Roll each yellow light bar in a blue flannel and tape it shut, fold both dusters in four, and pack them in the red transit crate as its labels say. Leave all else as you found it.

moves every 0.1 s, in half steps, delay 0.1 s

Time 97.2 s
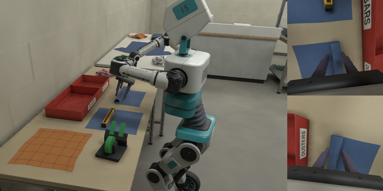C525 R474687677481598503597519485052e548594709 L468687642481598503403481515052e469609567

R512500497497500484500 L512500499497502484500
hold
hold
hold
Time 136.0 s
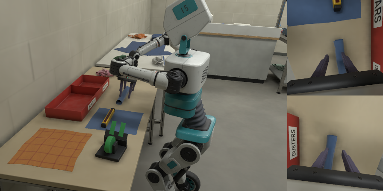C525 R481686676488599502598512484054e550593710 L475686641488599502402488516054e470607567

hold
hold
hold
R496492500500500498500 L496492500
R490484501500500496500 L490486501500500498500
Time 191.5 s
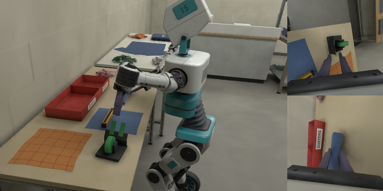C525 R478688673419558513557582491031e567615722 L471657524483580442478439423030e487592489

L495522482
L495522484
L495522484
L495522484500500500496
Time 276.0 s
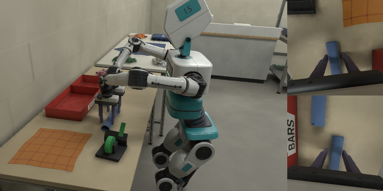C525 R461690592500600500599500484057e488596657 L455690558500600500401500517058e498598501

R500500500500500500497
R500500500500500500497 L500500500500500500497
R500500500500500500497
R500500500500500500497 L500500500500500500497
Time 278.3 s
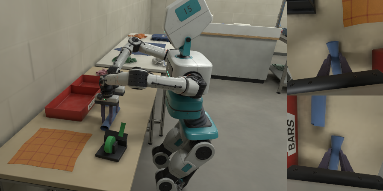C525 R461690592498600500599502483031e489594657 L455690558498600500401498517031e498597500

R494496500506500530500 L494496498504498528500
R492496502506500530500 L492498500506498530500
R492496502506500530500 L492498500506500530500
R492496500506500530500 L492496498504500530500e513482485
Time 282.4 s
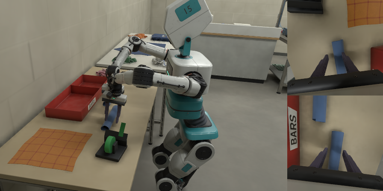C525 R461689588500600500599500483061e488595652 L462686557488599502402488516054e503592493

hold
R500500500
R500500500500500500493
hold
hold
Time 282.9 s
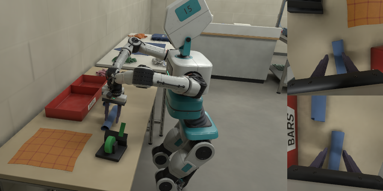C525 R460690588500600500599500484061e488595652 L462686557488599502402488516054e503592493

hold
R500500500500500500493
hold
R500500500500500500493
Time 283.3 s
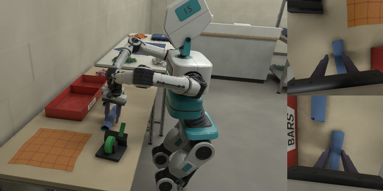C525 R460690588500600500599500484047e488595652 L462686557488599502402488516054e503592493

hold
R500500500500500500493
hold
R500500500500500500493
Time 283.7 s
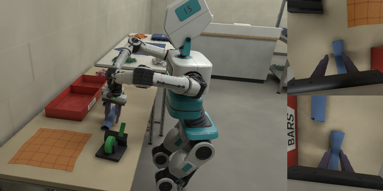C525 R460690588500600500599500484033e488595652 L462686557488599502402488516054e503592493

hold
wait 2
R500500500500500500493
R500500500500500500504 L500490500
L498472500
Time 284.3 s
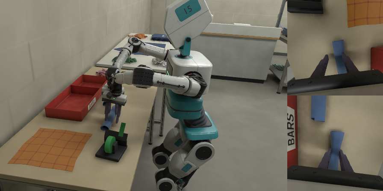C525 R460690588500600500599500484031e488595652 L462685557488599502402488516054e503592493

R500500502500500502500 L498462500498496500500
R500498504500500506500 L500460498496490498500e506474508
R500496506503500512500 L504464494496482498500e507472510
R502492508503500516500 L507466490494474498500e507472510
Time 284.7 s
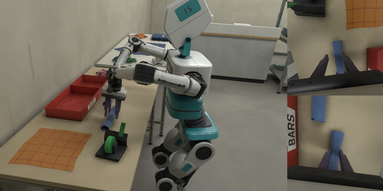C525 R461690589495600501599505484031e488593653 L462677556488599499401489508054e504587494

R504490508503498520500 L511468487492470496500
R503488510503498520500 L511468487492468496500
R501488510503500520500e514464493 L511470485492468498500
R500490508503500520500 L513472483490468501500
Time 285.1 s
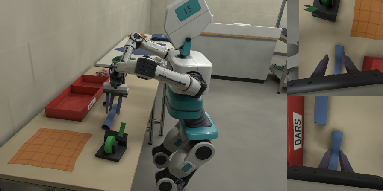C525 R461688591480598503597520485031e491586653 L464670553491599491402490485054e506582497

R500490506503500520500 L513474483488468503500
R500490504503500520500 L513478483488468505500
R496490504503500520500 L515480479488470505500e511472513
R496490502503500520500 L517480477488470507500
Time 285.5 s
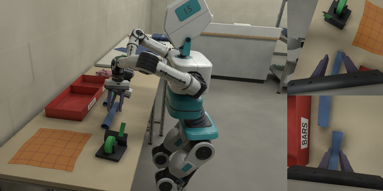C525 R461686592465594506592535485031e493580650 L467665549492598480409485463054e507576500

R496490500503500520500 L517482477489470509500
R496492500503500520500 L519486477487470509500
R494492502501500520500 L517486475487470509500
R494492502501500522500 L517486475487472509500
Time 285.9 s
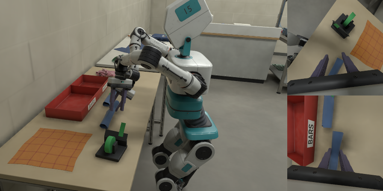C525 R460684592451587508586549486031e495577645 L471661544491595469421474444054e510571502

R496490502503500522500 L519486477489474511497
R494490504503500524500e510490463 L519488477489474511500e513478513
R494490506504500526500 L517490475489476511500e513478513
R496490506504500526500 L515492475491478511500
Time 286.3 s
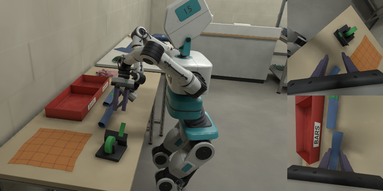C525 R459682593436576510575565488031e497576637 L475658538490591459436463433051e512567505

R496490506504502526500e500510464 L515494475493478510497
R496490508506502528500e492526470 L515494475493480512500
R497490510506500530500e486538475 L514494473493482512497
R497488510504500532500e485544477 L512496473493484512500
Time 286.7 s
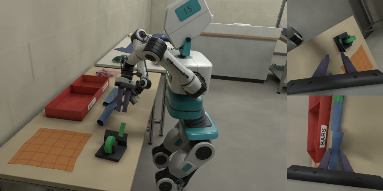C525 R458680595422561513560579491031e495581631 L478657533489587452451453426045e515564505

R497486512504500534500e484548475 L512498473493484512497
R497486512504500534500e486554473 L514500473495486512500
R497486512506500536500e486558473 L512500473495486512497e505500488
R499486512506500536500e488562475 L512500473495486512500e499510482
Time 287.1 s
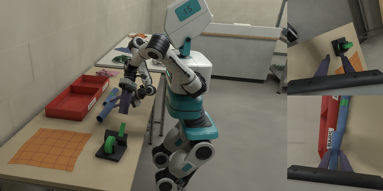C525 R457677598409538515538592494031e492592625 L481657527486584447465446424039e517562503

R501488512504500534500e494558472 L512500473495486512497e501508484
R501486512504500534500e498556472 L513500475495486512500
R501488510504500528500e499544480 L509500479495490510497
Re500522492
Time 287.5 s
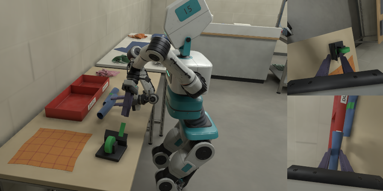C525 R457675600402515515515599498031e491604620 L483657521483580442477440423033e518563501

L502500498500500500497
L500500500500500500500
L500500500500500500497
hold
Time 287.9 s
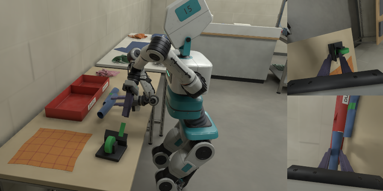C525 R457675600402514515514599498031e491604620 L483657521483580442478440423027e518563501

L500500500500500500497
R500498500 L500506496
L497516488e491518485
L497522484e487526477
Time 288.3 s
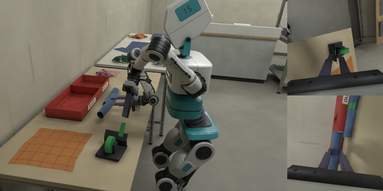C525 R457675600402514515514599498031e491604620 L483659520483580442478440423024e517564500

L495522484e487526479
L495522484e489524481
L495522484500500500497e491526481
L495522484e491526481
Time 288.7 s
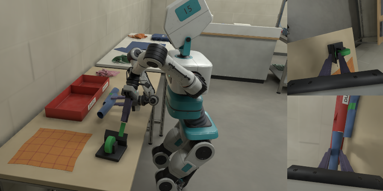C525 R457675600402514515514599498031e491604620 L482664516483580442478440423024e514570495

L497522484e493526480
L497516488e495518484
hold
L500500500
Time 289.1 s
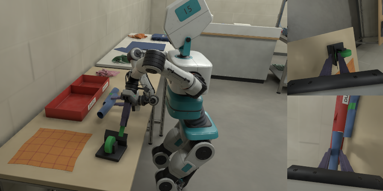C525 R457675600402514515514599498031e491604620 L481667514483580442478440423021e513574492

L500500500500500500496
hold
L500500500500500500496
hold
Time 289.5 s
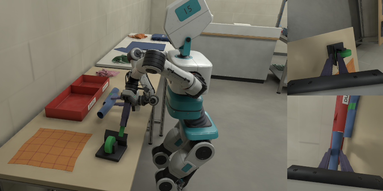C525 R457675600402514515514599498031e491604620 L481667514483580442478440423013e513574492

L502500500500500500496
hold
L500500500500500500497
hold
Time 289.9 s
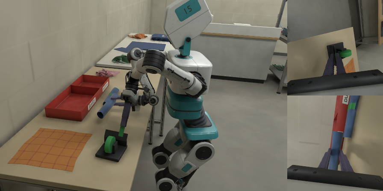C525 R457675600402514515514599498031e491604620 L481667514483580442478440423002e513574492

L500500500500500500497
hold
hold
L500500500500500500505
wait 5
L498496494502500500500
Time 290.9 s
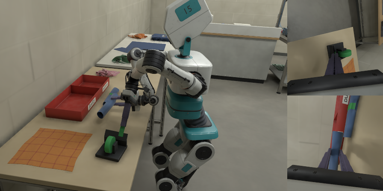C525 R457675600402514515514599498031e491604620 L481667514484580442478440423002e513574492

L495494488504500500500
L495492484504500500500
L495492484504500500500e512512471
L495494486504500500500e512520467
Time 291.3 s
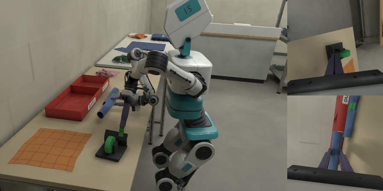C525 R457675600402514515514599498031e491604620 L480666511484581444477442422002e515574488

L495496486504500500500e512518469
L497494486506500498500
L497494486506500498500
L497492490506500500500
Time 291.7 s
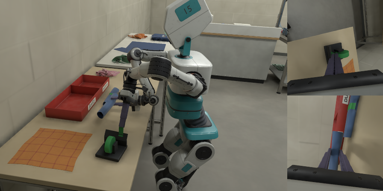C525 R457675600402514515514599498031e491604620 L480665508485584448477446419002e519578480

L498490492506500500500
L498486494506500498500
L498484496504500498500
L500482498504500500500
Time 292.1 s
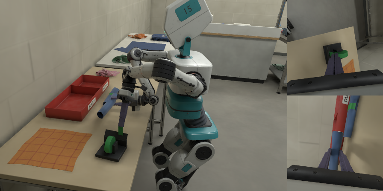C525 R457675600402514515514599498031e491604620 L479662506486587452476450417002e523578477

L500478500506500500500
L500474500506500498500
L502474500506500498500
L502474502504500498500
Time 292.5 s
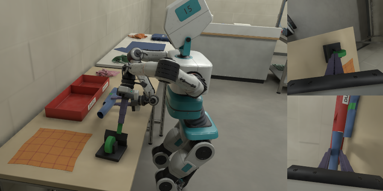C525 R457675600402514515514599498031e491604620 L479657506487589456475454415002e526578475

L500474502504500498500
L500484502
hold
hold
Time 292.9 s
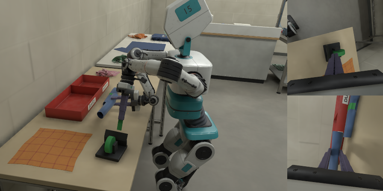C525 R457675600402514515514599498031e491604620 L479653506488590458475456414002e528577474

hold
L493492522506512494500
L485484543511524487500
L481482551513528485500e485492519
L481486551513528485500e483492521
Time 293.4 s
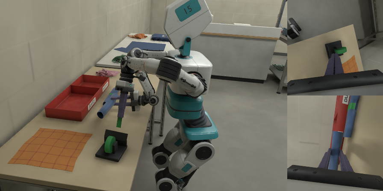C525 R457675600402514515514599498031e491604620 L477651513489593464462462415002e525576476

L477488555511530487500
L473492558509532489500
L470498560507532492500
L468500564508532494500
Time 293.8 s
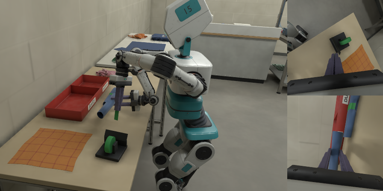C525 R457675600402514515514599498031e491604620 L472649525491596473440473424002e519576483

L468500564508534494500
L468500564508534494500e468500540
L468502564506534494500
L468502564506534494500
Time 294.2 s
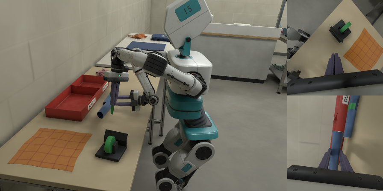C525 R457675600402514515514599498031e491604620 L464649539491598480421481441002e511576492

L466500564508532494500
L466500564508532494500
L468500564508534494500
L470500564508534494500e475512550
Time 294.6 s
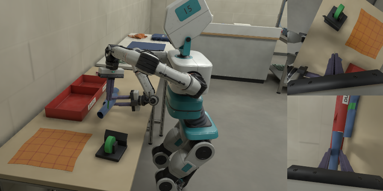C525 R457675600402514515514599498031e491604620 L457649554493599487408489462002e504580502

L470500562506532494500e477512553
L468500562506532494500e475516558
L468502564508534494500e477520557
L470502562508532496500
